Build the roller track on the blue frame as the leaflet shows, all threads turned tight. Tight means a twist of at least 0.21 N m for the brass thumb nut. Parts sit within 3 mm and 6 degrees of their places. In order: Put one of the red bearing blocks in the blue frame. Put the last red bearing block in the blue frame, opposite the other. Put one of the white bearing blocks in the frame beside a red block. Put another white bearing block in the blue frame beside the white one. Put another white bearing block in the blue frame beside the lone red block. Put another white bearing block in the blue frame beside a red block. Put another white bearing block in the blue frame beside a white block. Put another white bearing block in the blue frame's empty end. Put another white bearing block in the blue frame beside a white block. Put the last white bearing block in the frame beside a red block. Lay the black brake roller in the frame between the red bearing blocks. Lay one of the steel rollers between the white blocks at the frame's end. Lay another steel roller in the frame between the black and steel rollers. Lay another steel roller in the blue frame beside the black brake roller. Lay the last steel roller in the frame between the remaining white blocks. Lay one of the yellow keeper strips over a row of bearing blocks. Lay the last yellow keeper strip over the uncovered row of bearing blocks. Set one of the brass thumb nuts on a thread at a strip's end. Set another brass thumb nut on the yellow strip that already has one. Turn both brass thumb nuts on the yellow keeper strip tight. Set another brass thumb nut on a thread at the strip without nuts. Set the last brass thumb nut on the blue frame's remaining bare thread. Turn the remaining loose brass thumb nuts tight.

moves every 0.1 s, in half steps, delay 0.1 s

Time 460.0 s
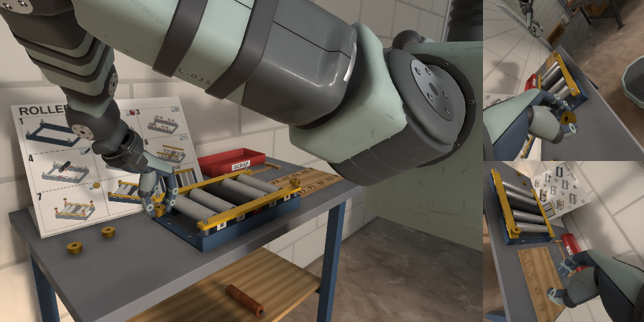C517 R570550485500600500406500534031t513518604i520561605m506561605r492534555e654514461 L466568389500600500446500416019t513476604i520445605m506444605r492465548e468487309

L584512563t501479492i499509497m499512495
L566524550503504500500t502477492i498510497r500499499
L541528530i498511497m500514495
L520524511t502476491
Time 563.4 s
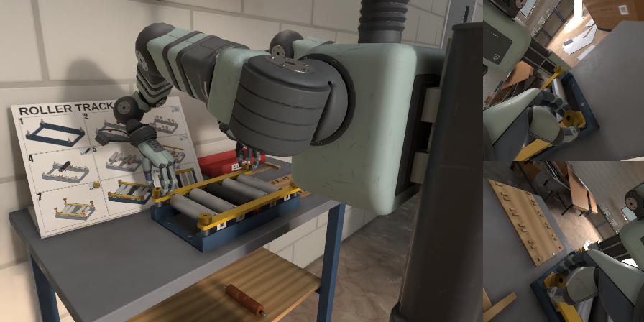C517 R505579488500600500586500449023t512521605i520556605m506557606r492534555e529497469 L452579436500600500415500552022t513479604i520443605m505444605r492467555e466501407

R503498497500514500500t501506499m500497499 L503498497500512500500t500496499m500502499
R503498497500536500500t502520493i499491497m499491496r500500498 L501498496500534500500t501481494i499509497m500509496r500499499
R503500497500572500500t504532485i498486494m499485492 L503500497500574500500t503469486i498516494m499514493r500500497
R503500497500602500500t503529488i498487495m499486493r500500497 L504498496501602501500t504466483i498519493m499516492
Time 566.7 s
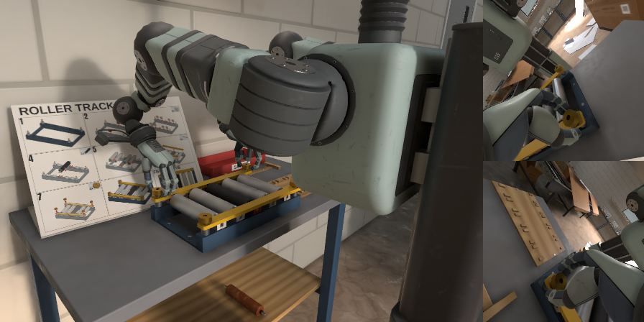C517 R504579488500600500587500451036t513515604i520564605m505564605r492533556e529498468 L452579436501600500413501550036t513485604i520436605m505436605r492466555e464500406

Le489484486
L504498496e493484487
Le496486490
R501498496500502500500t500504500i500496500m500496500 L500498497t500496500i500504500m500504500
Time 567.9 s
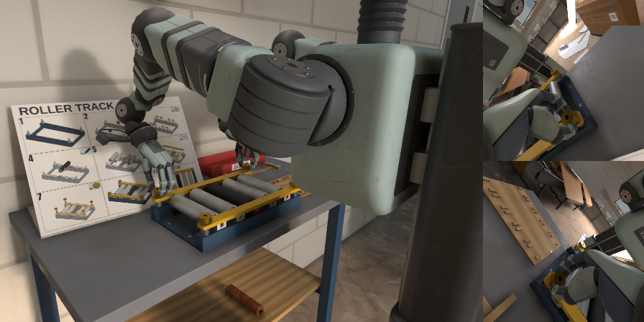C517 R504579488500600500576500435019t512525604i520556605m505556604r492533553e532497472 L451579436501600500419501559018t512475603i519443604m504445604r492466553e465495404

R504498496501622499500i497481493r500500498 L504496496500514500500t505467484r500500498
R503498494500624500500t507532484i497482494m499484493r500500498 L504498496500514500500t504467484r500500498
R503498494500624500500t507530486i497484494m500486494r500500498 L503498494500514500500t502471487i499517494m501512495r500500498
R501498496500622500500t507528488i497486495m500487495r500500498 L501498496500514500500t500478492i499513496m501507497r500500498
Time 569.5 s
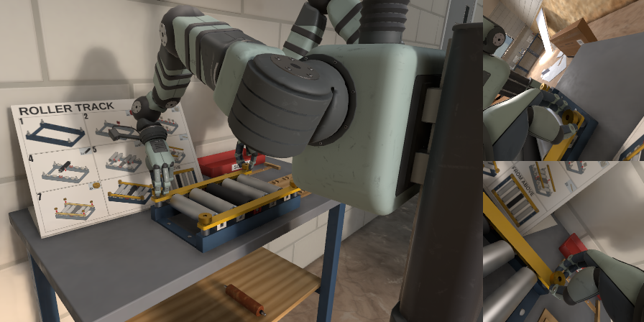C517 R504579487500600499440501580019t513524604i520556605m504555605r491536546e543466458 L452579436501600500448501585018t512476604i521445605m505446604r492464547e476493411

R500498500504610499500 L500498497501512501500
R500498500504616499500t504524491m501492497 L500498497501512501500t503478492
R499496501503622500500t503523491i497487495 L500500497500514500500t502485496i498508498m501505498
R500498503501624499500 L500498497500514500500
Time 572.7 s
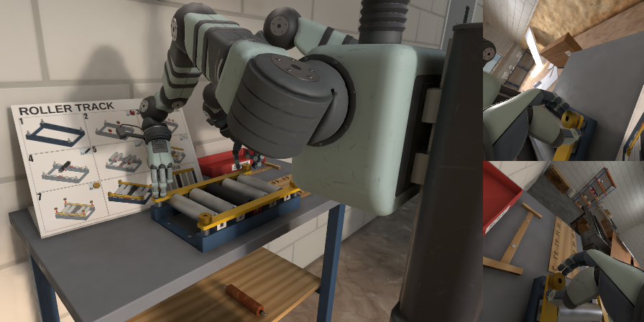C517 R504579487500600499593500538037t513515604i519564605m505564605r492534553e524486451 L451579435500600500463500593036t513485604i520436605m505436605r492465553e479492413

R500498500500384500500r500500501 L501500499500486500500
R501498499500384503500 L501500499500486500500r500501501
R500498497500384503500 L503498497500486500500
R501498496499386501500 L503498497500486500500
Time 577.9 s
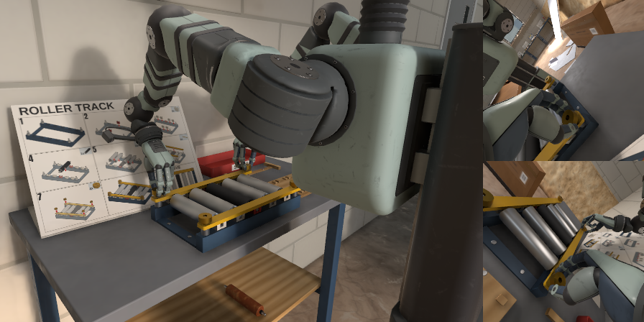C517 R504579488501600500417500445019t512523604i520554605m505555605r492534549e561475482 L452579436500600500434501575019t513477604i521445605m506446605r492466549e471493408

R500500497503614500500i499492498 L500498497501512501500t500483495r500499499
R500500497501616499500t503517495r499501499 L500498497501514501500i499509497
R501500499501612499500t503519494i498491497m500490496e463476457 L500498497500514500500r500499499
R501500499501604499500t503520493i498489496m500489495e462492470 L500500497500512500500i499510497
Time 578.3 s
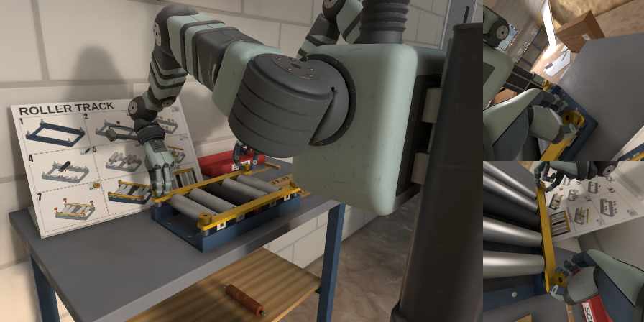C517 R504579487501600499401501515019t512523604i520554605m505556605r492535548e561469476 L452579436500600500441500580019t513477604i520444606m505446605r492465548e473493409

R501500499501598499500r500501500e458508480 L500500497500510500500t500482494m500507497
R501500499501598499500t503521493m499488495e441522480 L503498497500510500500
R501498499501600499500t503522492i498488496e422524462 L501498496500512500500t501481494i498511497m500509497
R503498500503604497500t503523491m499487495 L500498497500512500500t502480493m500509496
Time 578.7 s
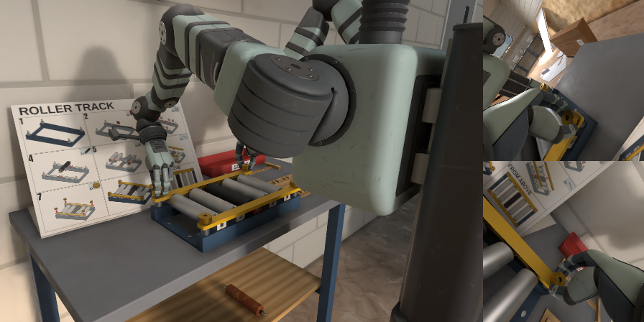C517 R504579487500600499444501583019t513523604i520554605m505555605r491536547e548470469 L452579436500600500448501586019t512477604i520445605m505446605r492464547e476492411

R503498500503610497500 L501498496500512500500
R503498500503616500500m500489496 L503498497501512501500t502482495i499510497m500508497
R501498501503616500500 L501498499501512501500t502480493i499511496
R501496501501616499500t501523492 L501498499500514500500
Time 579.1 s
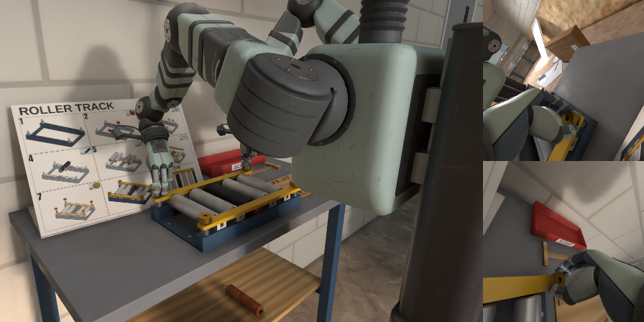C517 R504579487500600499510501599019t514523604i520554605m505555605r491536547e536475460 L452579435500600500455500589019t512477604i520445605m505446605r492464547e477492412

R503498500501616499500 L501498499500514500500t501483495i499509497m500507497
R504498501501616499500t501521493i498490497m499490496 L501498499500512500500t502481494i499510497m500508497
R506498500500616500500t502520493i499491497m499491496e460562486 L501498499500512500500
R504498499501614501500t502518494i499492497e465554479 L501498499500514500500t502480493i498511496m500509496
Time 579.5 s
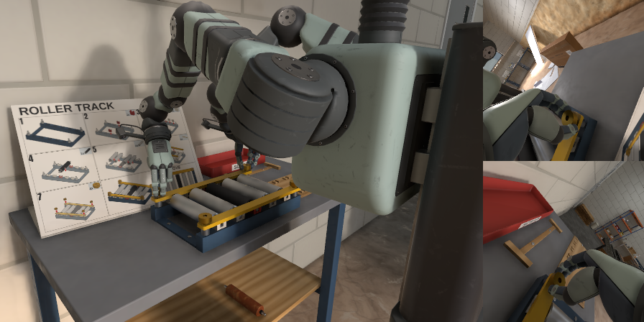C517 R504579487500600500587500550019t513522604i520553605m505555605r491536547e525490457 L452579436501600500465500594019t512477604i520445605m505446605r492464547e480491413

R503496500503614500500t502518495i499493498m500493497e475556489 L501498496500514500500
R503498500500614500500t502517495e489554514 L500498497500512500500
R503498500500614500500t502519494i498492498m500491497e508544542 L501498499500512500500t503478492
R504498499500614500500e530528567 L501498499501514501500t503476491i498512496m499510496
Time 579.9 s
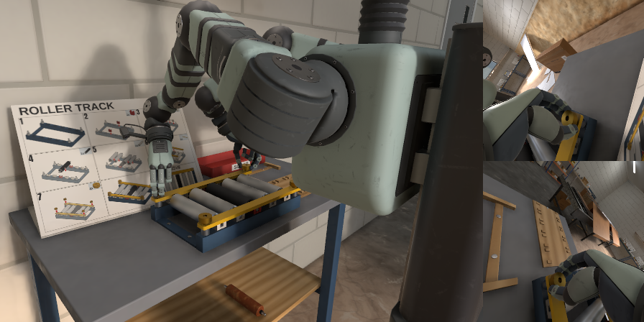C517 R504580487500600500598500479019t512523604i520554605m505555605r491536547e522497457 L452579435501600500473501596019t512477604i520445605m505446605r492464547e482491414

R504498499500614500500e552514586 L501498499501514501500t503479493i499512497m499509497
R504498499500590500500t503519494i498490497m499489496e555508578 L500498497500510500500t502481494i499511497m500508497
R503496500500546500500 Lt502483495
hold
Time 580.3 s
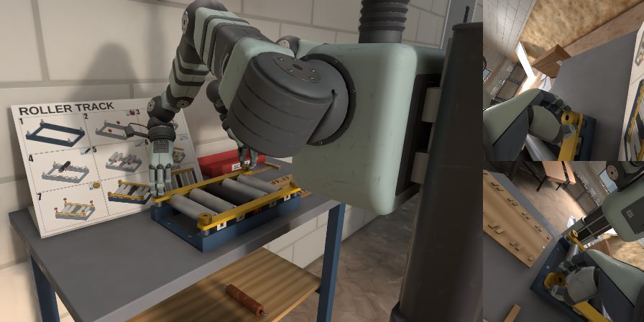C517 R504579488500600499552499414019t512523604i520554606m505556606r491536547e533501474 L452579436500600500482500598019t512477604i520444605m505446605r492464547e484490414

Rt504517495
L500498497t502481494
R503498497501500501500t502509498i499495499m500495498 Lt501490498i499505499m500504499
R503500497501502501500t499500500i500499500m500500501 L500498497500504500500t501500500i500499500m499500500
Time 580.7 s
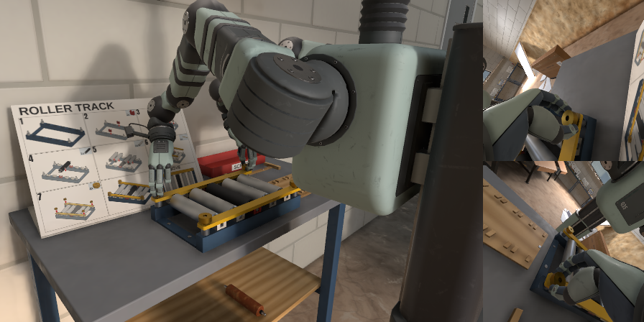C517 R504579488500600499550499413019t513523604i520554606m505556606r491536547e533501475 L452579435501600500482500598019t512477604i520445605m506446605r492464547e485490414

R501500499501498501500i500501500m500501500 L500498497500502500500t500501500m500499500
R501500499500492500500t500499500m500501500 L500500497500494500500i500499500
R501500496500464500500i500501499m500501499 L500500497500486500500t500501500i500499500m501499500
R501500496500424500500t500499500i500501500 L501500499500486500500m500499500
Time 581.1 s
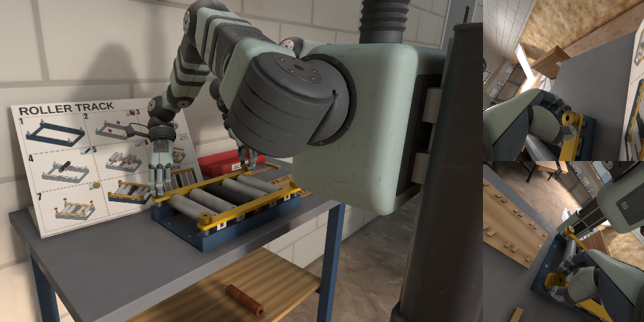C517 R504579488500600500551500414023t512522604i520556606m505558606r491536547e533501474 L452579435500600500482501598023t512479605i520443605m505444605r492464547e484490414

R501498496501394501500t500495500i500505500m500505500 L500498497501486501500t500505500i500495500m500495500
R501498496500384500500t500492500i500509500m500507500r500499504 L501498496500486500500t500506500i500492500m500492500r500501504
R503498497500384500500t500493500i500507500r500498505 L503498497500486500500i500494500r500502505
R503498500500386500500t500497500i500503499m500502499r500498506 L504500499500486500500m500496500r500502506
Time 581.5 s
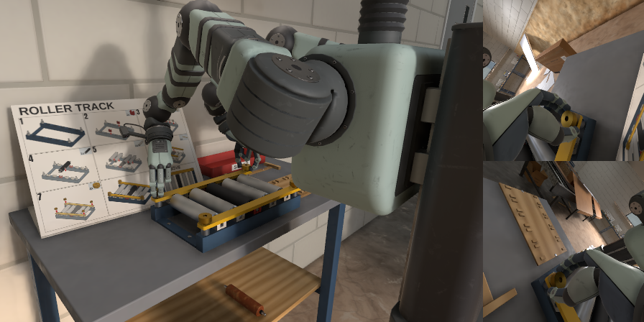C517 R504580487500600500597500475034t512516604i520563606m505563606r491536549e523492456 L451579435500600499470501595033t512484605i520437606m506438606r492465549e481491413

R503498500499386501500r500499505e499460459 L501500499500486500500i499500500r500501505
R503500497499384501500i500499500e517462497 L503498497500486500500m500501500
R504498499500384500500e531462526 L503498500500486500500
R501498501501384501500e534458523 L503498500500486500500
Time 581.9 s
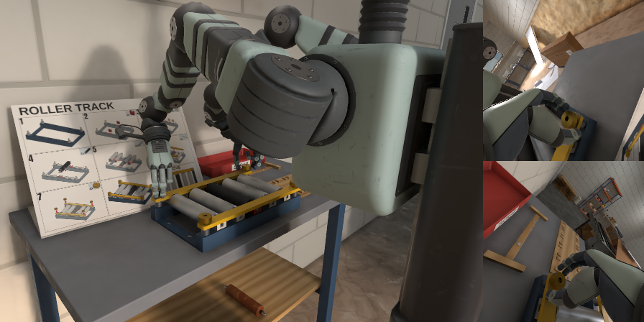C517 R504580487500600499588501547037t512515604i520564605m505564605r491534554e525485451 L451579435501600500462501592037t512485605i520436606m506436606r492466554e479492412

R500498500501384501500 L501500499500486500500
R500498497500384500500 L503498497501486501500
R501498496499384501500 L503498497501486501500
R500498497499384501500 L501498499500486500500
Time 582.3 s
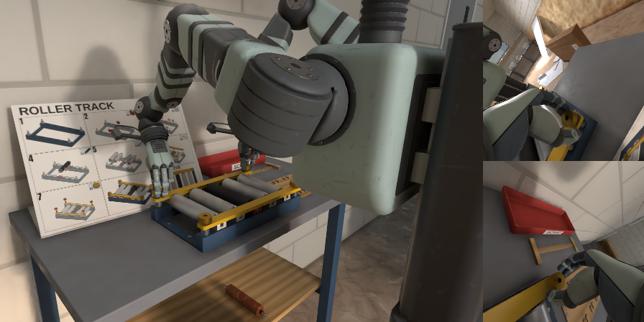C517 R504580488501600500523500597037t512515604i520564606m505564605r491534555e532475454 L451579435500600500452500588036t512485605i520436606m506437606r492466555e476492411

R501500499499388501500 L501500499500486500500
R501500499499396501500 L503500500500486500500
R501498499500402503500e565486554 L503500500500488500500
R500498500500406503500e559494548 L503498497500490500500
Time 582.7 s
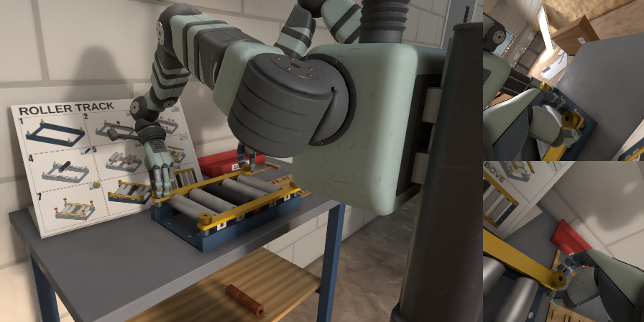C517 R504580487501600499438501579037t512515604i520564606m505564605r491534555e548467465 L452579436500600500442500582036t512485605i520436606m506437606r492466555e473493410

R500496500500410503500 L501498496500490500500
R500498500499406501500 L500498497500488500500
R500500500499396501500 L501498499500488500500
R499500501499388501500 L501498499500486500500
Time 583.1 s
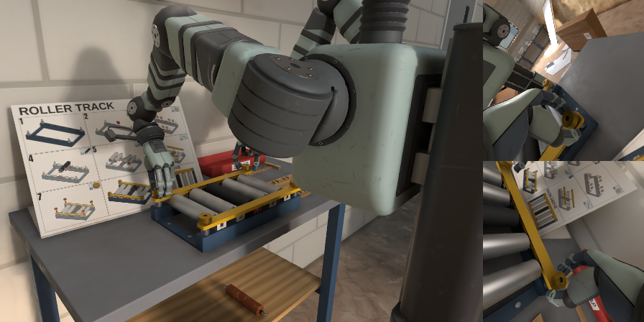C517 R504580487501600500403500523037t512515604i520564606m505564605r491534555e561470477 L452579435500600500436500577036t512485605i520436606m506437606r492466555e471494408

R500498500499384501500 L500500497500486500500
R501498499500384500500 L500500497500486500500
R501500499500382500500 L500500494500486500500e492516500
R501500499500382500500 L501500496500486500500
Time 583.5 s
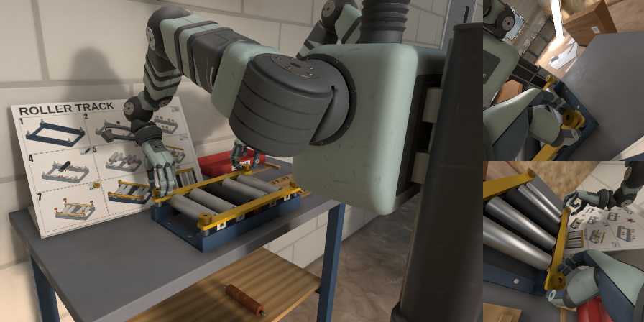C517 R504580487500600500412500452037t512515604i520564606m505564605r491534555e561476482 L452579436500600500430500571036t512485605i520436606m506437606r492466555e469494407

R501498499500384500500 L501500499500486500500
R501498499500384500500 L500498497500486500500
R503500497500384500500 L501498496500486500500e493512499
R503500497499384499500 L501498496500486500500
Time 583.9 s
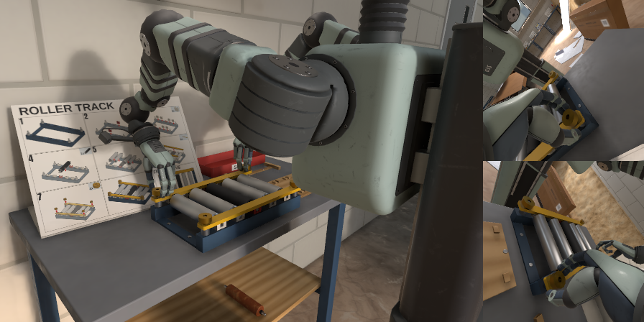C517 R504580488499600501479500402037t512515604i520564606m505564605r491534555e550486482 L451579436500600500423501563036t512485605i520436606m506437606r492466555e467496406

R503498497499384499500 L503500497500486500500
R503498497500386500500 L501500496501486501500e492514497
R503498497500386500500 L501498496501486501500
R500498497500406500500 L503498497500488500500
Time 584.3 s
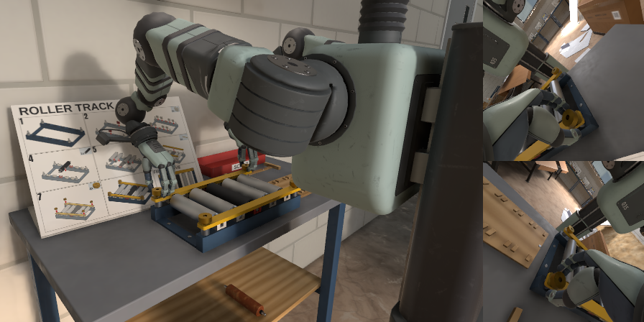C517 R504580488499600500568500426037t512515604i520564606m505564605r491534555e532497472 L451579436500600500416500554036t512485605i520436606m506437606r492466555e464498404

R501498496500450500500
hold
hold
hold
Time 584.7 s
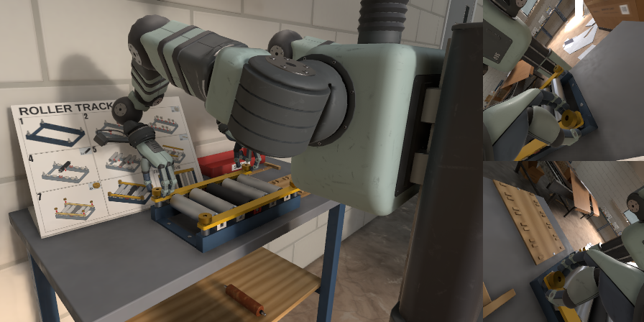C517 R504579487500600500588500452037t512515604i520564606m505564605r491534555e528497467 L451579436500600500414500550036t512485605i520436606m506437606r492466555e463498404

hold
R503498497501502499500t500501500i500498500m500499500 L501498496501502499500t501498500i500502500m500502500
R503498497501504499500t500505500i500494500m500496500 L501498496501504499500t501495500i500506500m500506500
R501500499500506500500t500508500m500492500 L503500497500504500500t501491500
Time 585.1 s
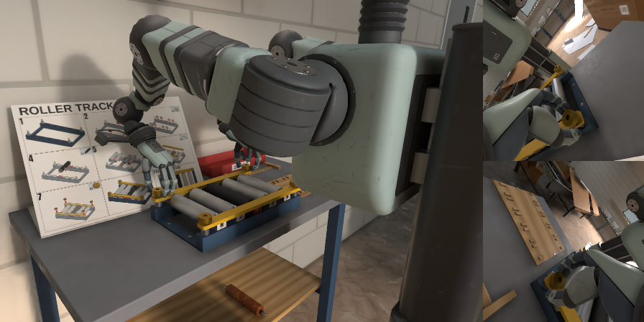C517 R504579487500600500587500452036t512515604i520563606m505564605r491534555e528497467 L451579436500600500414500551036t512485605i520436606m506437606r492466555e463498404

R503500500500506500500t500510500i500494500m500490500 L504500499500506500500t500495500i500506500m500506500
R504500499500510500500t500504500i500494500m500495500 L503498497500510500500t500495500i500506500m500506500
R503498497501522501500m500501500 L503498497500516500500t500499500i500501500m500501500
R503500497501560501500t502513496i499493498m500494497 L503498497500520500500t501485496i499507498m499506497r500500499
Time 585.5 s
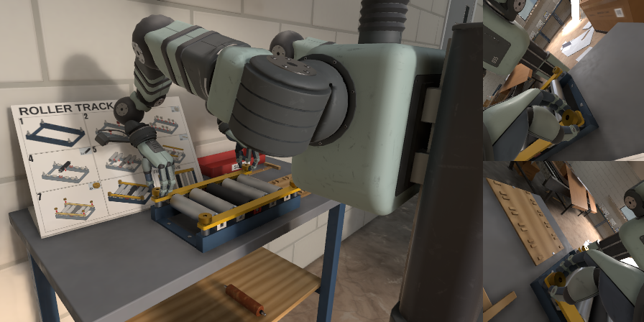C517 R504580487500600500584500445023t512521605i520556606m505557606r491534555e530497470 L451579435501600500417501556022t513479605i520443606m506444606r492466555e466498406

R503500497500598500500t503527490i498488496m500488495r500500498 L503498497501520501500t503472489i498514495m499512494r500500498
R504500499500616500500t503522492i498490496m500490496 L503500497501520501500t504467485i498517494m499515493
R503498497500620500500m500492497r500500498 L503498497500520500500t503470486m500513494r500500498
R503498494500622500500t506523492i498488496m500490497r500500498 L501498496500522500500t503470487i498518494m500514494r500500498
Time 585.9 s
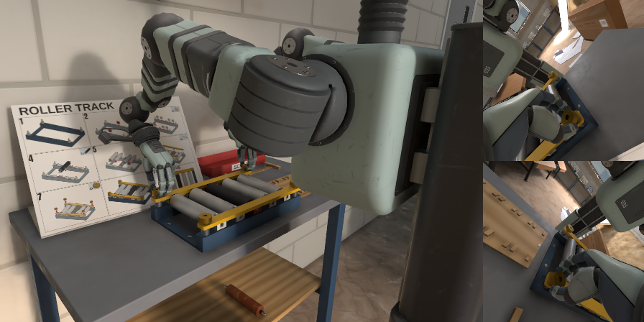C517 R504580488500600500529500404019t510524604i520555605m505555604r491534553e543492481 L451579436501600500427500568018t513476604i519444605m505446604r492466553e469497408

R501498496500622500500t506525490i498487496m500489496r500500498 L501498496500522500500t502471487r500500498
R501498496500622500500t506528488i498486495m500488495r500500498 L501498496500520500500t502474489i498516494m499512495r500500498
R501498496501622499500r500500498 L501498496500520500500t501477491i499514496m499511496r500500498
R503498494501620499500t506527489m499489495r500500498 L501498496501520501500t501479492i499512496m499509496r500500498
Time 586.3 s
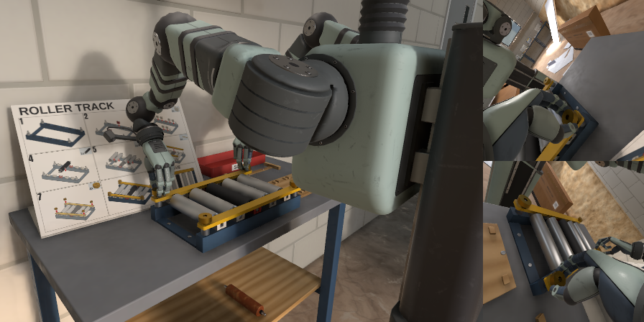C517 R504580488500600500454500411019t511524604i520555605m505555604r491534551e553483483 L452579436501600500437501577018t513476604i519444605m505446605r492466551e472496410

R501498493501620499500t506525490i498487496m499490496r500501498 L501498496501522501500t501481493m500508497r500500498
R500498494500622500500t506524491i498488496r500501498 L500498494500522500500t500483494i499511496m500507497r500499498
R500498494503620500500t506523492i498489497m500492497r500501498 L500498494500520500500t500484495i499510497
R500498494501612499500t506521492r500501498 L500498497500518500500
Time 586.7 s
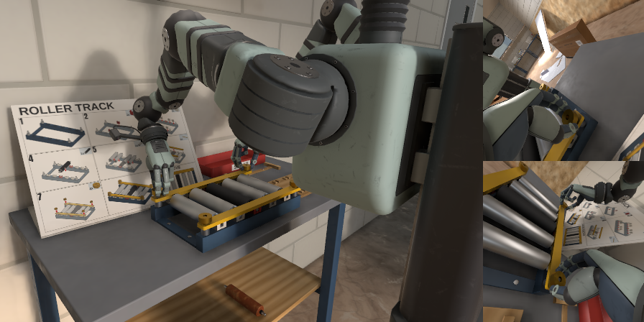C517 R504580488500600499400500490019t511524604i520555605m505554604r491535549e561471478 L452579436500600499451501587018t513477604i520444605m505446605r492466548e477495412

R501498496501606499500t505520493i498490497e455476452 L499498496501518499500t501481494i498511497r500499499
R501498496501600499500m500493497e458492466 L499498496500518500500t501479493i498512497m500508497
R501498496503598500500t504519493e458510480 L500498497500518500500t502477492i498513496m500509496
R500498497503598500500m500492497e446524483 L500498497501516501500r500499499
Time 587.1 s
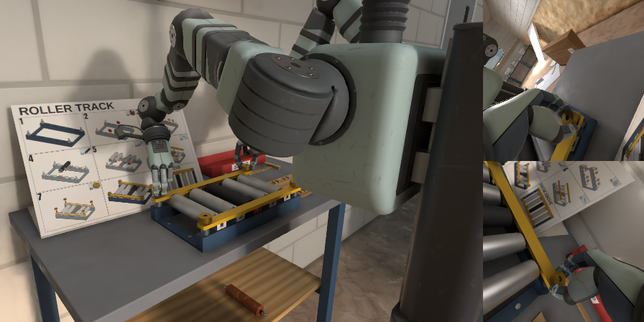C517 R505580488501600499416501554019t512524604i520556605m505555604r491536547e556468472 L452579436501600499461501592018t512477604i520444605m505446605r492465547e479494413

R500498497501602499500t504520493i499488496 L500498497501516501500t502478492
R499496499503606497500t504523491i498486495m500490496e415526446 L500498497500518500500t502479493i498512496
R500496500503610497500 L499498496500520500500t502480493m500509497
R499496501504614499500t505524491i498487496e436546470 L500498497500520500500m500508497
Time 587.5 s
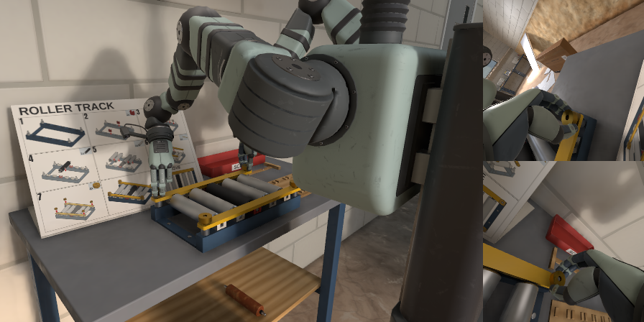C517 R504580487500600499474501596019t512524604i520556605m505555604r491536547e542472465 L452579436500600500473500596018t512476604i520444605m505446605r492464547e482493414

R501496501503584500500t507524491i498488496 L500498497500514500500
Rt510524491i498490497 L500498497i499511497
R503496500501508499500t513522492i498491497m499490496 Lt502481494
R503496500501502499500t514521493m499491497
